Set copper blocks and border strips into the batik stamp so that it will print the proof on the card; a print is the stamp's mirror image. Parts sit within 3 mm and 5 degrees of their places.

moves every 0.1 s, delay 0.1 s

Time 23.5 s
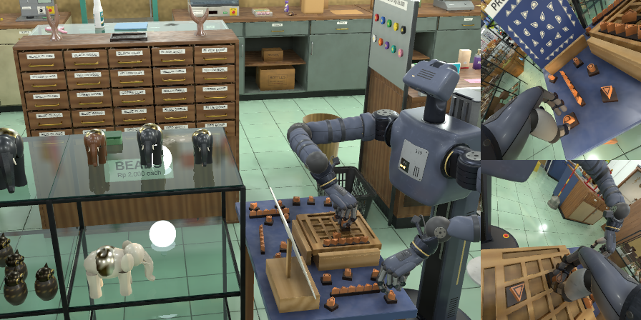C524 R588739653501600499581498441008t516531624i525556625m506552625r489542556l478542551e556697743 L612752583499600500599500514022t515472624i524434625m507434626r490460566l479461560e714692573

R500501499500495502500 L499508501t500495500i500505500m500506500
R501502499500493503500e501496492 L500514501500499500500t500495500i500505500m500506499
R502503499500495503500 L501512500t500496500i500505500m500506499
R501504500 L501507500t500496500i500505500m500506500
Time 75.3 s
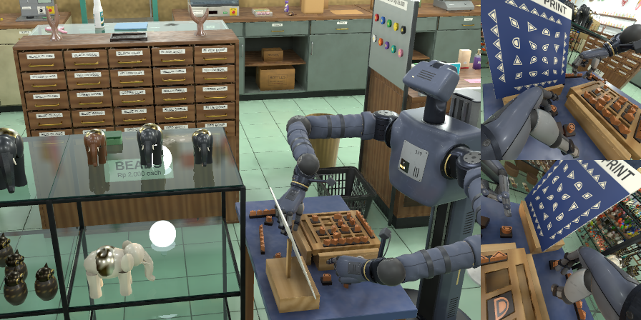C524 R544742646500600499437500422026t515526624i523567626m506567626r490540566l479539560e556691746 L582744600514559580598500483070t515512623i516396624m506457576r490460566l479461560e675704570

hold
hold
L501502500t500496501i499504501
L501503500t500487502i499512501
L500504500t500486501i500512500
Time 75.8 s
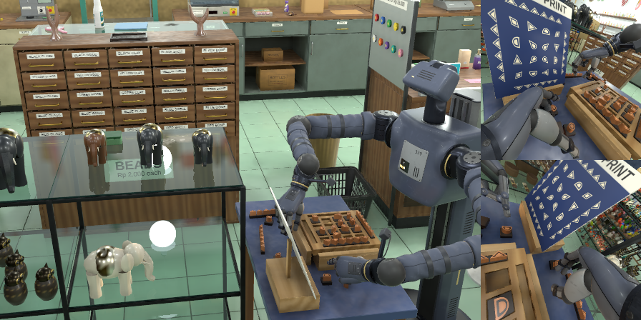C524 R544742646500600499437500422026t515526624i523567626m506567626r490540566l479539560e556691746 L582745600514559580598500483064t515509624i515402626m506457575r490460566l479461560e676704570

L500504500t500488500i500509499
L500504500t500494500i500509499
L500503500i500513500
L500503500t500498498i500513500
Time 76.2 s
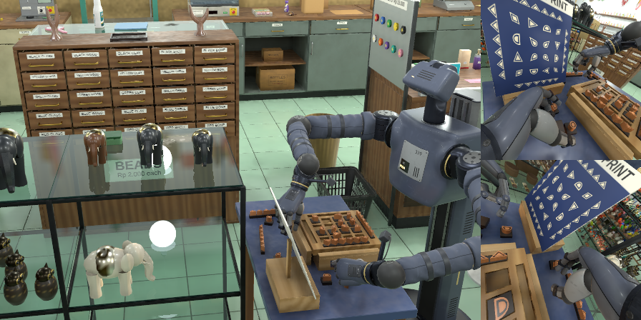C524 R544742646500600499437500422026t515526624i523567626m506567626r490540566l479539560e556691746 L582747600514559580598500483044t515496625i515417625m506457575r490460566l479461560e675705570

L500503500t500491499i500506500
L500504500t500489500i500504500
L501504500t500488500
L501504500t500499500i500504500m500500499
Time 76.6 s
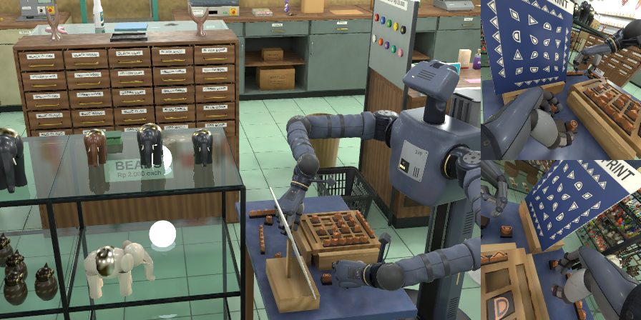C524 R544742646500600499437500422026t515526624i523567626m506567626r490540566l479539560e556691746 L582748600514559580598500483030t515486624i515425625m506457575r490460566l479461560e675706570

L500503499t500496500i501508499m500500497r500500498l500500498
L500503500t500501500i500499500m500499500r500500501l501500500
L500505500t500495500i500502500m500499500r499500500l500500499
L500511500t499497500i499496501m500500502r500500501l500500501
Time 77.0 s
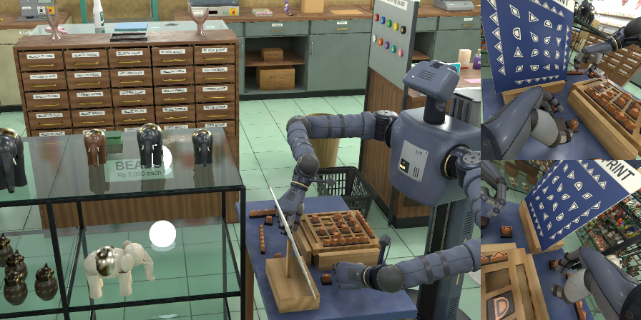C524 R544742646500600499437500422026t515526624i523567626m506567626r490540566l479539560e556691746 L582750599514559580598500483027t515484624i516427625m506456574r490460566l479461559e675707570

L500516500t500498500e498512503
L501516500e498513503
L501513500
L500507500
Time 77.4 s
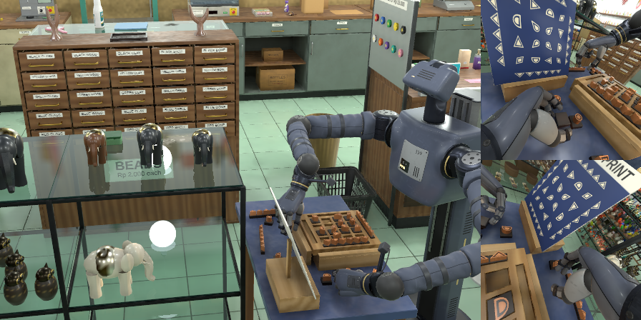C524 R544742646500600499437500422026t515526624i523567626m506567626r490540566l479539560e556691746 L583756599514559580598500483026t515482624i515425626m506457575r490460566l479461560e674711571

L500504500
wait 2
L500500500
hold
Lt500496500i500506500
Lt500495500
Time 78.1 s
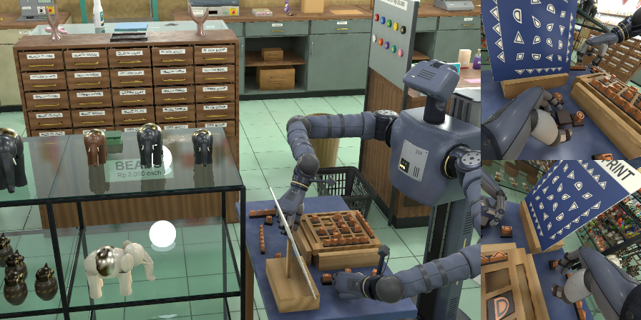C524 R544742646500600499437500422026t515526624i523567626m506567626r490540566l479539560e556691746 L582757599514559580598500483025t515481624i515425626m506457575r490460566l479461560e674711572

Lt500495500i500507500
Lt500496500i500507500
Lt500496500i500507500
Lt500496500
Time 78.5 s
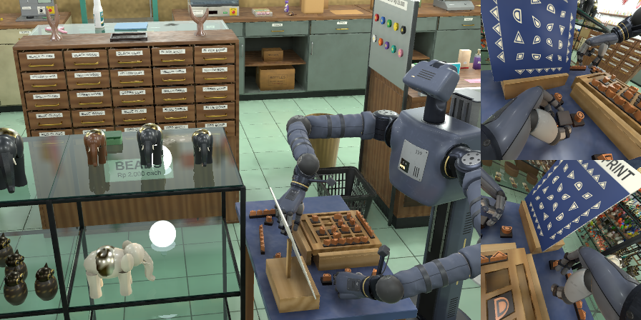C524 R544742646500600499437500422026t515526624i523567626m506567626r490540566l479539560e556691746 L582757599514559580598500483017t515476625i515433626m506457575r490460566l479461560e674711572

Lt500493498i501508497m500500499l500500499
Lt501486496i503515495m500500497r500500497l500500497
Lt501479494i503521492l501500497
Lm500500497r500500497
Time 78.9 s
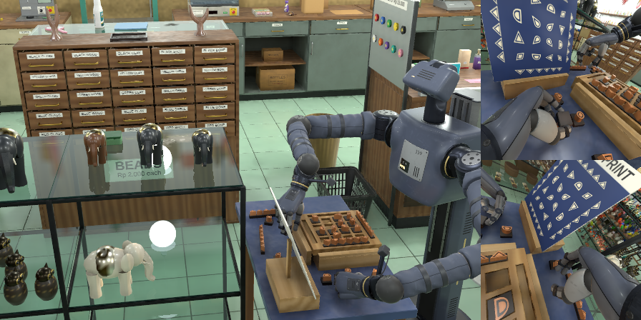C524 R544742646500600499437500422026t515526624i523567626m506567626r490540566l479539560e556691746 L582758599514559580598500483015t515476624i516435625m506456573r490460564l478461558e674711572

Li503520493m500500497r500500497l501499498
Lm500500497l501499498
Lt502479494m500500497r500500497l500500498
Lm500500497r500500497l500500498
hold
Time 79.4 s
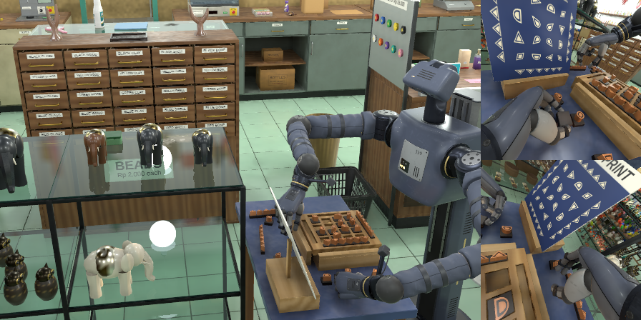C524 R544742646500600499437500422026t515526624i523567626m506567626r490540566l479539560e556691746 L582758599514559580598500483014t515475624i515436625m506456568r490460560l479460554e674711572

Lm500500497r500499498l500499498
hold
Lm500500497r499499498l500499498
hold
L500498501
L500491501m500499499r500498499l500499499
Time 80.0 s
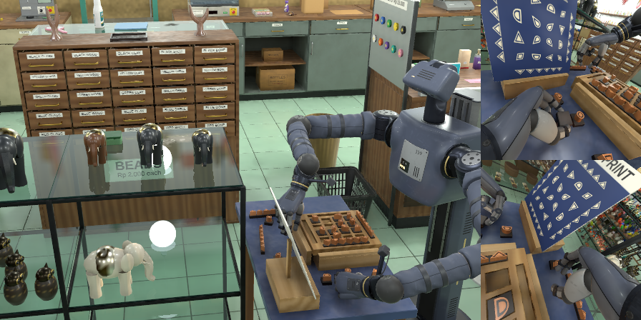C524 R544742646500600499437500422026t515526624i523567626m506567626r490540566l479539560e556691746 L582757599514559580598500483014t515475624i515436625m507456564r490459557l478459551e674711572

L500484500499500500500
L500482500493500501500
L501484501486500503500
L501487499482500503500
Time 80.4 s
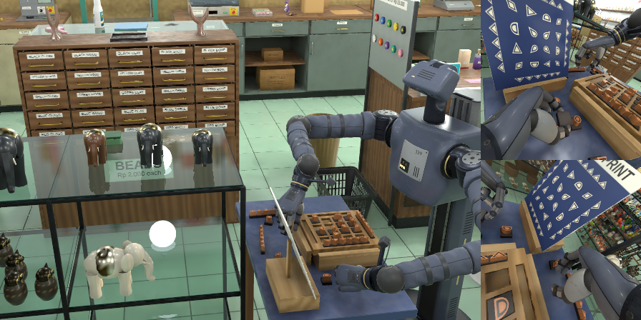C524 R544742646500600499437500422026t515526624i523567626m506567626r490540566l479539560e556691746 L582751599512567573598501483015t515475624i515436625m507455563r490457556l478458551e677707570

L502491498482500503500
L502495496482500503500
L502497496482500503500
L502498496482500503500
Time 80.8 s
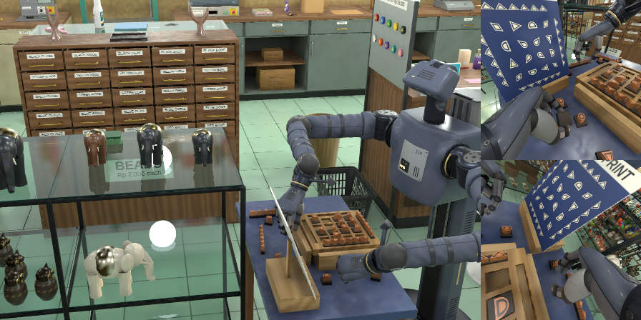C524 R544742646500600499437500422026t515526624i523567626m506567626r490540566l479539560e556691746 L583749597509585552598500483015t515475624i515436625m507455563r490457556l478458550e681701569

L502499497481500503500
L502500497481500503500
L502500498482500503500
L502501498482500503500
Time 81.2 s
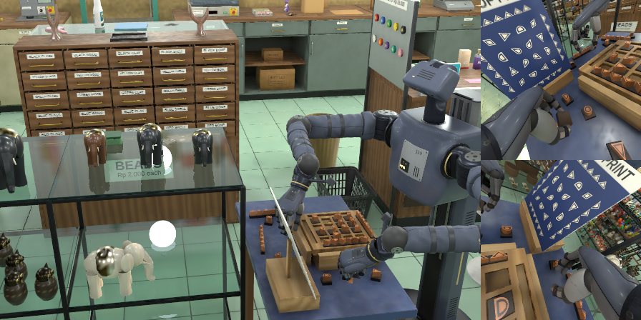C524 R544742646500600499437500422026t515526624i523567626m506567626r490540566l479539560e556691746 L584749595505596527598500483014t515475624i515436625m507455563r490457556l478458551e684697568

L502501498482500503500e505490499
L502501498482500504500
L501501498481500504500
L502502497481500503500
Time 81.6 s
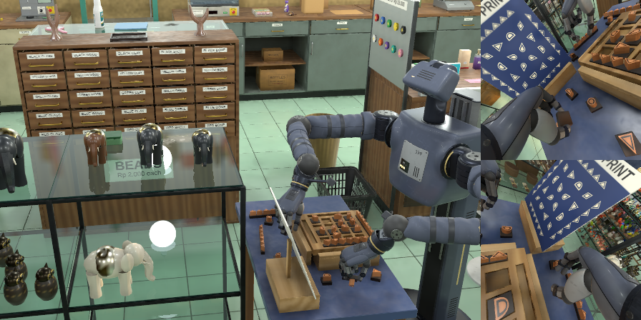C524 R544742646500600499437500422026t515526624i523567626m506567626r490540566l479539560e556691746 L584750592499600499598501483014t515475624i515436625m507455563r490457556l478458550e685694568

L502503497482500502500
L502504497482500503500
L502504498481500503500
L502504497481500503500
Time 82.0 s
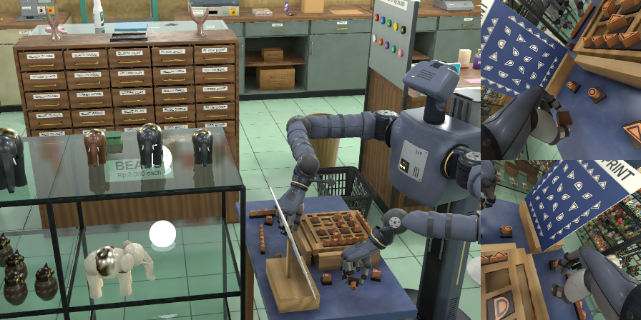C524 R544742646500600499437500422026t515526624i523567626m506567626r490540566l479539560e556691746 L585752590495596472599500483014t515475624i515436625m507455563r490457556l478458550e685695568

L502504496482500503500
L502505496482500503500
L502506497483500503500
L501507498487500502500
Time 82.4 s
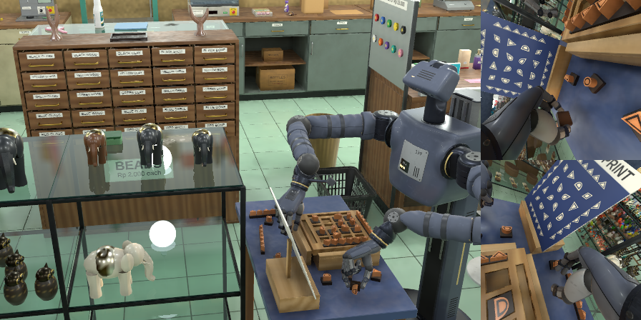C524 R544742646500600499437500422026t515526624i523567626m506567626r490540566l479539560e556691746 L586753588491585448599500483014t515475624i515436625m507455563r490457556l478458550e682697568

L500507499492500501500
hold
L501501500
Lt503480494
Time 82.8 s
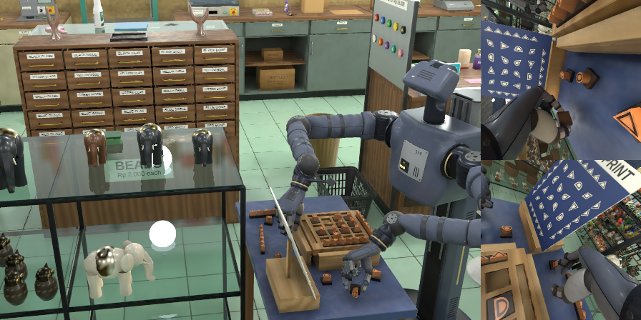C524 R544742646500600499437500422026t515526624i523567626m506567626r490540566l479539560e556691746 L586755587490581442599500483014t515475624i515436625m507455563r490457556l478458550e681698568

hold
L500500500
L499502500
L500504500
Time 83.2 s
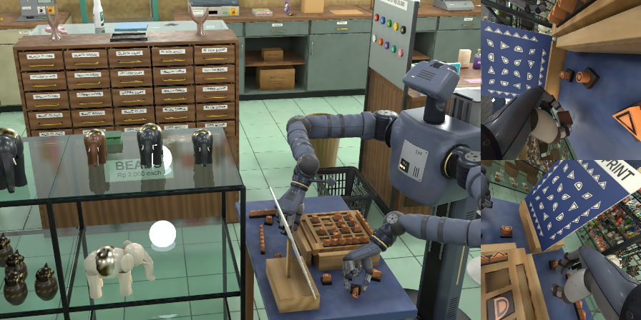C524 R544742646500600499437500422026t515526624i523567626m506567626r490540566l479539560e556691746 L586755587490581442599500483014t517475624i515436625m507455563r490457556l478458550e681698569

L500506500
L500506500
L500505500
L500504500
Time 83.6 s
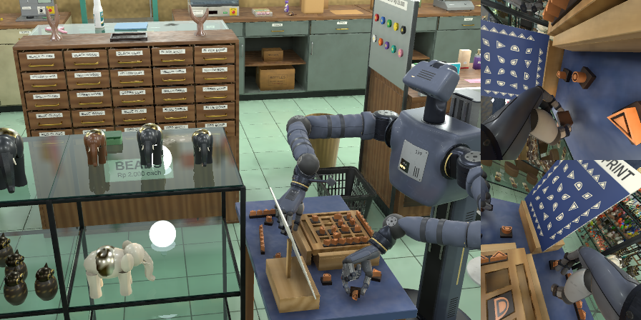C524 R544742646500600499437500422026t515526624i523567626m506567626r490540566l479539560e556691746 L586758587490581442599500483014t517475624i515436625m507455563r490457556l478458550e681700569

L500503500
L500502500
hold
hold
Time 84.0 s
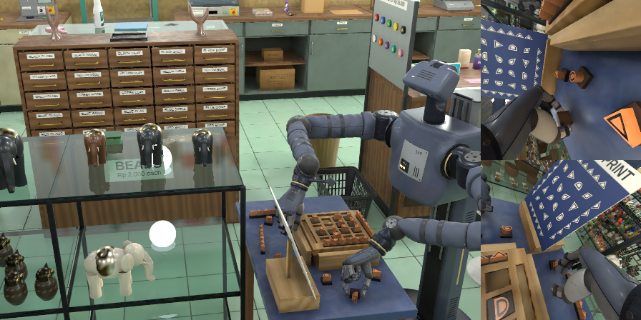C524 R544742646500600499437500422026t515526624i523567626m506567626r490540566l479539560e556691746 L586759587490581442599500483014t517475624i515436625m507455563r490457556l478458550e681700569

hold
Lt500490498i501510498
Lt501500500i500501500
Lt500502500i500499500
Lt500503500i500498500
Lt499503500i500497500
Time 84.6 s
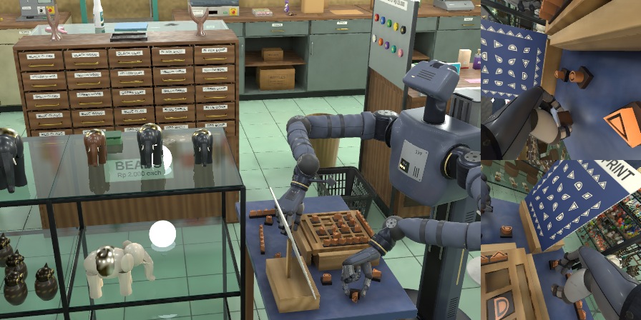C524 R544742646500600499437500422026t515526624i523567626m506567626r490540566l479539560e556691746 L586759587490581442599500483018t517477624i515434626m507455563r490457556l478458550e681700569

Lt499507500i500490500m500500502r500501502l500501501
Lt499509500i500488499m500500506r500503503l501502505
Lt499506500r500502506l500502504
Li500496500m500500506r500501504l500500504
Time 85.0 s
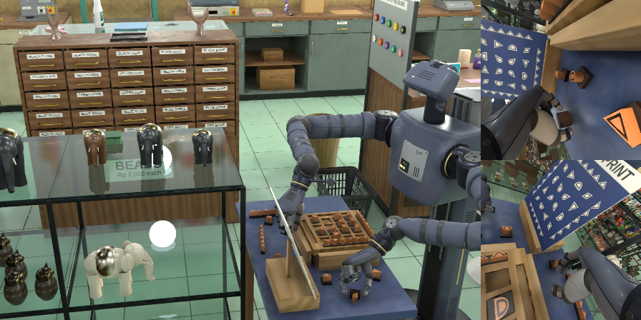C524 R544742646500600499437500422026t515526624i523567626m506567626r490540566l479539560e556691746 L586759587490581442599500483030t516484624i515423625m507456567r490459558l478460553e681700569

Lm500501505r500500503l500501504
Lm500501505r500500502l501501504
Lr500500502
Lr500500502
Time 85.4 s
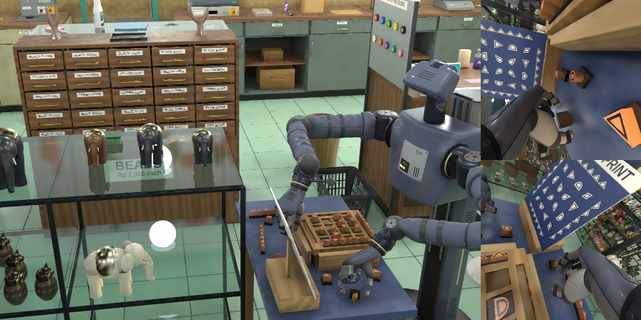C524 R544742646500600499437500422026t515526624i523567626m506567626r490540566l479539560e556691746 L586759587490581442599500483032t516486624i515421626m507457574r490460564l479461559e681700569

Lr500500502l500500501
L500498500r500500502
L500495500
L500488500
L500480501
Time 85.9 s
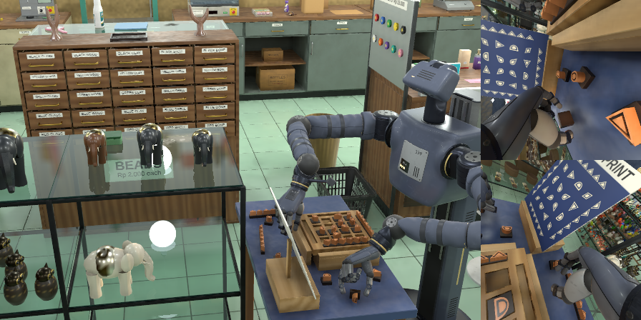C524 R544742646500600499437500422026t515526624i523567626m506567626r490540566l479539560e556691746 L586757587490581442599500483032t516486624i515421626m507457574r490460566l478461559e681699569

L501473501e502487499
L501469500
L500469500
L500473500
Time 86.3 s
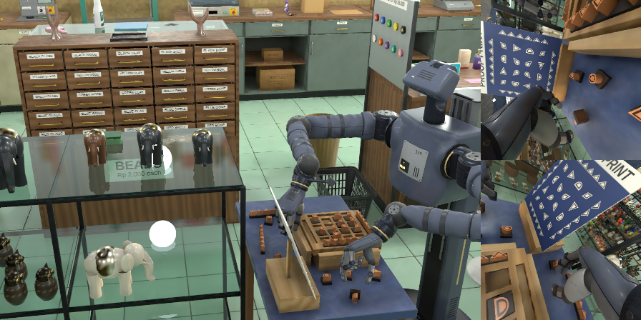C524 R544742646500600499437500422026t515526624i523567626m506567626r490540566l479539560e556691746 L586744587490581442599500483032t516486624i515421626m507457574r490460566l478461559e682694568

L500481500
hold
L500498500
hold
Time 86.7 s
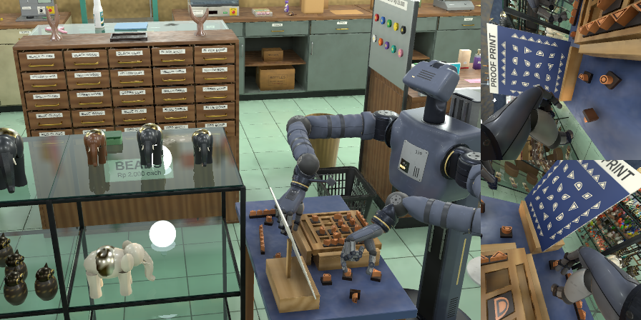C524 R544742646500600499437500422026t515526624i523567626m506567626r490540566l479539560e556691746 L586739587490581442599500483032t516486624i515421626m507457574r490460566l478461559e683692568

hold
L500501500503500500500
L500502499507500499500
L500503497512500498500
L499503497516501498500
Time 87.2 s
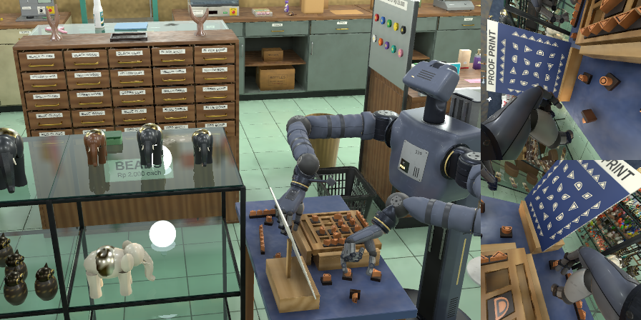C524 R544742646500600499437500422026t515526624i523567626m506567626r490540566l479539560e556691746 L586740587491587451599500483032t516486624i515421626m507457574r490460566l478461559e685692568

L499504496518501497500
L500504496519501496500
L500503497519501496500
L500503497519501497500
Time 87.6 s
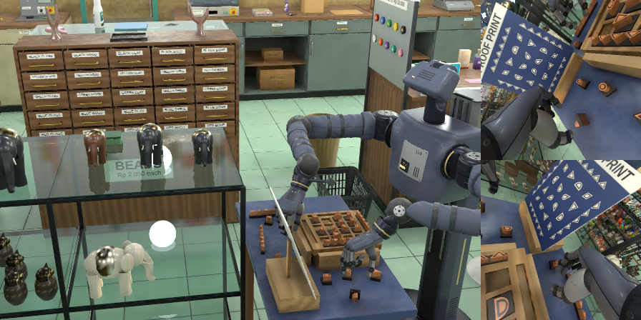C524 R544742646500600499437500422026t515526624i523567626m506567626r490540566l479539560e556691746 L586742586496597477598500481032t516486624i515421626m507457574r490460566l478461559e687692568

L500503496519500497500
L499503496519500497500
L499503496519501497500
L499504497519501496500e496502500
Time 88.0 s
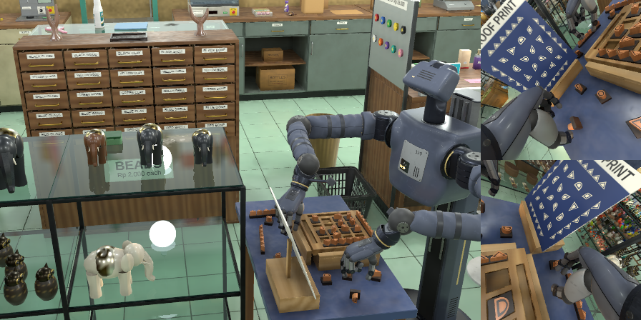C524 R544742646500600499437500422026t515526624i523567626m506567626r490540566l479539560e556691746 L586744586501600505598500480032t516486624i515421626m507457574r490460566l478461559e688694568

L500504497519501496500e494503500
L500505497519501496500e492504500
L499505497519501496500e492508501
L499504497519501496500
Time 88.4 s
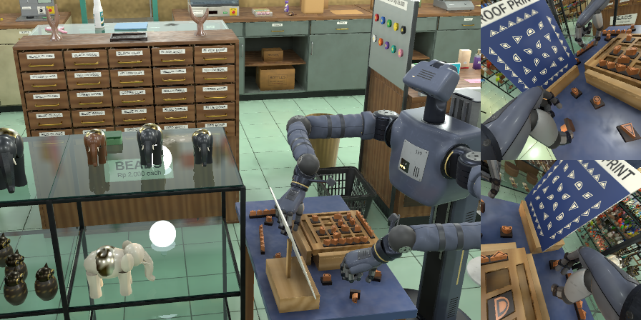C524 R544742646500600499437500422026t515526624i523567626m506567626r490540566l479539560e556691746 L586745585507594533598500479032t516486624i515421626m507457574r490460566l478461559e684696568

L500506497519500496500
L500507497519500496500
L499507497518501496500
L499506497516501497500
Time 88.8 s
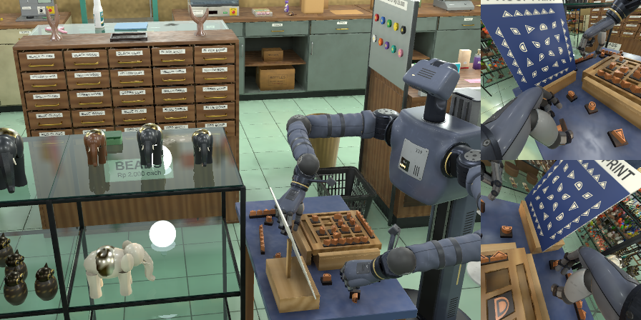C524 R544742646500600499437500422026t515526624i523567626m506567626r490540566l479539560e556690746 L586748585513581558598500478032t515486624i515421626m507457574r490460566l478461559e678701569

L500505498512501497500
L500504499508500498500
L500502500504500499500
hold
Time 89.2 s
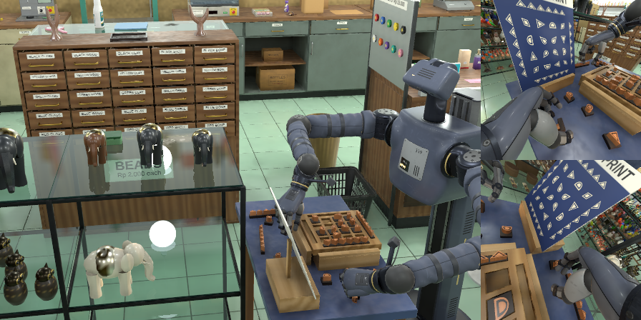C524 R544742646500600499437500422026t515526624i523567626m506567626r490540566l479539560e556690746 L586749585515572568597500478032t516486624i515421626m507457574r490460566l478461559e675704570

hold
L500503500t499496500i500504500
L501505500t500496500
L501506500t500492499i501508499m500500498r500500498l501500498
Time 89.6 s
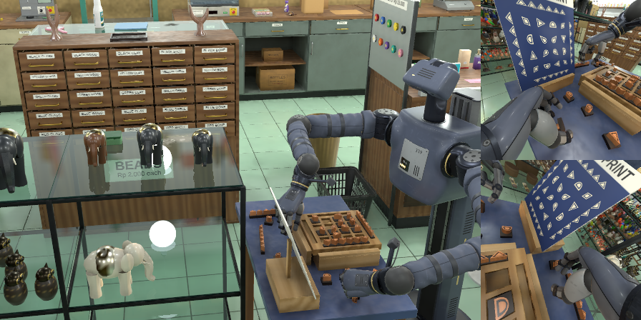C524 R544742646500600499437500422026t515526624i523567626m506567626r490540566l479539560e556690746 L586750585515572568597500478028t515483624i515424626m507457574r490460566l478461559e675704570

L500507500t500499500i500502500m499500500r500500501l501500500
L500512500t500496499i500505499m500500499r500499500
L500516500t500501500i500498500m500500501r500500501l500500501
L500516500i500498500m500500501
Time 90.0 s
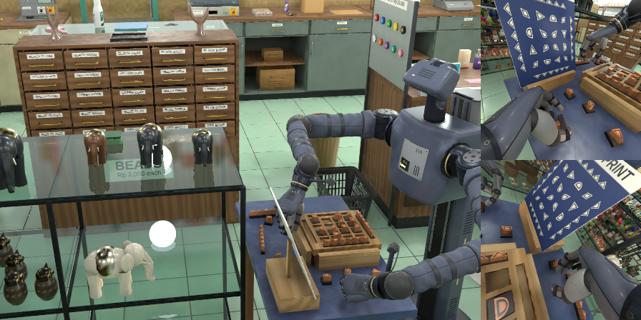C524 R544742646500600499437500422026t515526624i523567626m506567626r490540566l479539560e556690746 L586755584515572568597500478022t515479624i515428625m506457573r490460565l479461559e674707571

L500512500t500502501
L500507500
L500504500
L500502500
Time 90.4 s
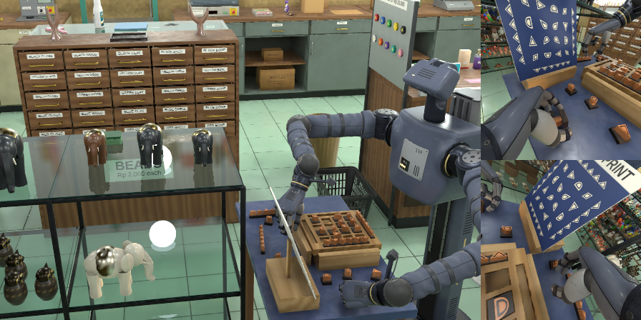C524 R544742646500600499437500422026t515526624i523567626m506567626r490540566l479539560e556690746 L586759584515572568597500478025t515481625i515425625m506457574r490460566l479461559e673708571

hold
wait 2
Lt500494500i500504500
hold
Lt500494500i500505500
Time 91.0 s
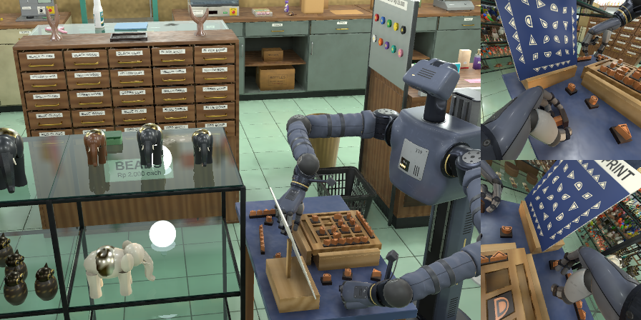C524 R544742646500600499437500422026t515526624i523567626m506567626r490540566l479539560e556690746 L586759584515572568597500478020t515477625i515428625m506457574r490460566l479461559e673708571

Lt500495500i500504500
Lt500496500i500504500
Lt500495500i500505500
Lt500496499i500504499
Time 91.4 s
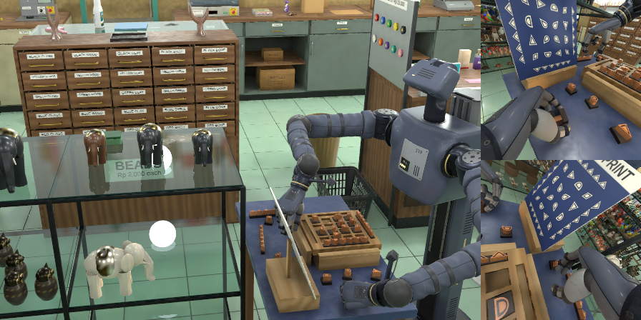C524 R544742646500600499437500422026t515526624i523567626m506567626r490540566l479539560e556690746 L586759584515572568597500478015t515473625i515431626m506457574r490460566l479461559e673708571

Lt500489497i501511497m500500498r500500498l500500498
Lt501482494i502518494m500500497r500500497
Lt502480493i503519494m500500497l501500497
Lt502480494i503519494m500500497r500500497
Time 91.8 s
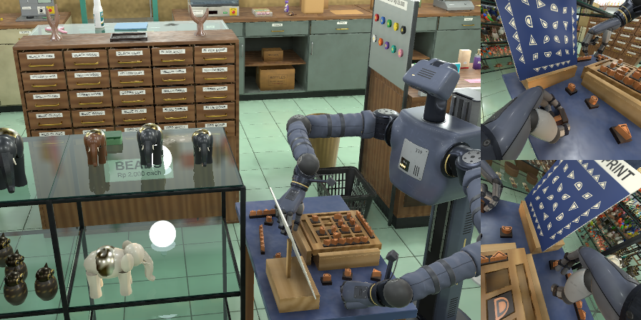C524 R544742646500600499437500422026t515526624i523567626m506567626r490540566l479539560e556690746 L586759584515572568597500478012t515472624i515432625m506457571r490460563l479461557e673708571

Lm500500497r500500497l501499497
Lm500500497
Lm500500497r500500497l500500498
Lm500500497l500500498
Lm500500497r500499497l500500498
hold
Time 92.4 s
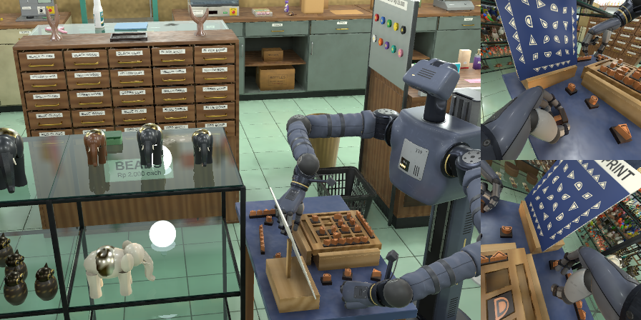C524 R544742646500600499437500422026t515526624i523567626m506567626r490540566l479539560e556690746 L586759584515572568597500478012t515472624i516432625m506456565r491460558l479460553e673708571

Lm500499497l500499498
Lr499499499
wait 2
L500491500r500499499l500499500
L500483501499500500500
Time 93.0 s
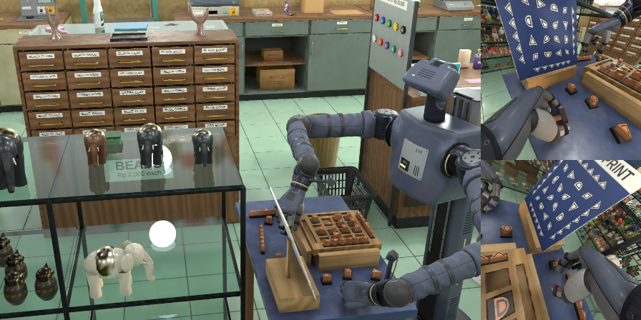C524 R544742646500600499437500422026t515526624i523567626m506567626r490540566l479539560e556690746 L586758584515572568597500478013t515472624i516432625m506455563r490458557l478459551e673708571

L501482501493500502500
L501485503486500503500
L502488503482500504500
L503492503482500504500
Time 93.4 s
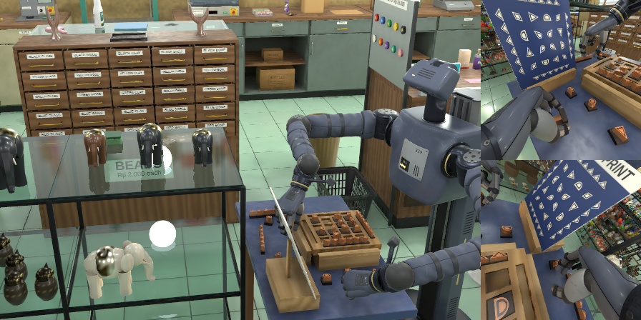C524 R544742646500600499437500422026t515526624i523567626m506567626r490540566l479539560e556690746 L586752585512583554597500477013t515472624i516432625m506455563r490458556l478458551e679702569

L504495504482500504500e516485497
L504496505482500504500
L505497505482500505500
L506499504481500505500
